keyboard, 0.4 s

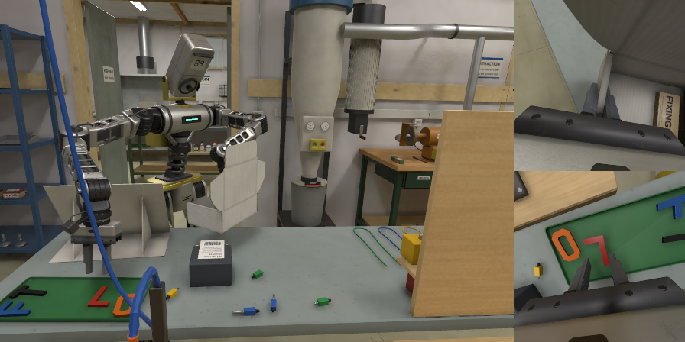R -407 459 722, 0 99 -17, -100 0 1, 33. L -38 406 1125, 49 82 -29, -52 0 -85, 9. Base. Camera 550, 1 25 97, 100 -2 0

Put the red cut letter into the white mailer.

R> a6 f17 s7 L> x9
